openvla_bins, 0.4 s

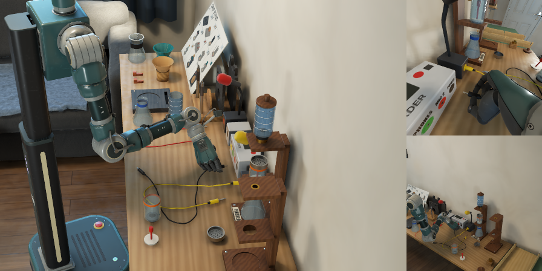R 64 124 2161, 44 70 56, 14 56 -82, 1, tips 18 34 106, 19 56 108, 7 45 63, -11 43 56, -22 42 51. Base. Camera 2175, 4 -80 -59

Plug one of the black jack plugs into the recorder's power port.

138 130 132 129 131 130 1 128 128 128 128 128 128 128 128 128 128 128 128 128 128 128 128 128 128
